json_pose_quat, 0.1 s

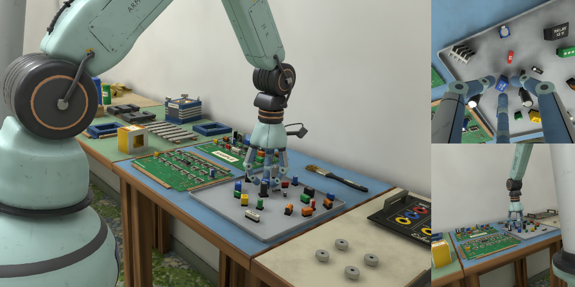R 448 62 30, 0 0 -100, -66 -75 0, 29, tips 0 -23 146, 20 11 147, -20 11 146. Base. Camera -108 -641 411, 48 82 -31, 87 -49 3
{"arm": {"position": [0.448, 0.062, 0.030], "rotation": [0.002, -0.935, 0.355, 0.000], "gripper": 0.029, "thumb": [0.000, -0.023, 0.146], "index": [0.020, 0.011, 0.147], "middle": [-0.020, 0.011, 0.146]}, "base": [0.000, 0.000, 0.000]}

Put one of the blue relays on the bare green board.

{"arm": {"gripper": 0.023, "thumb": [0.000, -0.018, 0.146], "index": [0.015, 0.008, 0.147], "middle": [-0.016, 0.009, 0.146]}}
